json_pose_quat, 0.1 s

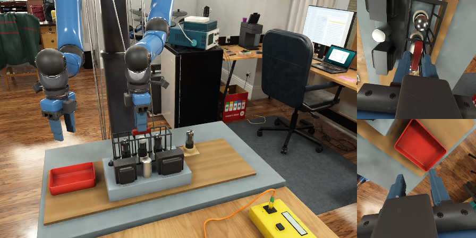R 558 -318 190, 0 0 -100, 73 -68 0, 45. L 606 -87 194, 0 0 -100, -100 6 0, 25. Base. Camera 1378 -296 634, -81 36 -46, 40 92 2
{"right": {"position": [0.558, -0.318, 0.190], "rotation": [0.000, 0.918, 0.397, 0.001], "gripper": 0.045}, "left": {"position": [0.606, -0.087, 0.194], "rotation": [0.002, 0.686, -0.728, -0.001], "gripper": 0.025}, "base": [0.000, 0.000, 0.000]}

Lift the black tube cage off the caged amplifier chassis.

{"left": {"position": [0.605, -0.086, 0.176]}}
